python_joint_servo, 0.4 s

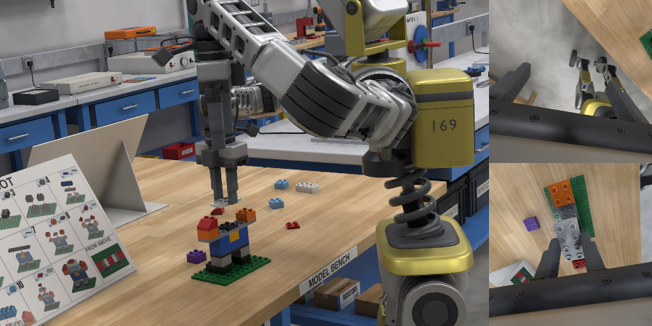R joints 76 36 -76 117 -98 100 25, 369 -105 164, 0 0 -100, -81 59 0, 31. L joints 127 69 -88 117 -60 115 -124, 311 291 380, 0 0 -100, 0 -100 0, 110. Torso joints 478. Base. Camera 144 1558 628, 10 -97 -23, -99 -9 -8
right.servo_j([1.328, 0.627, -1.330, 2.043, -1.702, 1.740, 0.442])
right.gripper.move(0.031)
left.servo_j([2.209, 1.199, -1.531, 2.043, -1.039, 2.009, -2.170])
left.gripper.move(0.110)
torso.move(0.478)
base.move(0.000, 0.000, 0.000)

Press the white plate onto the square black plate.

right.servo_j([1.270, 0.609, -1.385, 2.026, -1.788, 1.686, 0.396])
right.gripper.move(0.000)
left.servo_j([2.209, 1.199, -1.531, 2.043, -1.039, 2.009, -2.171])
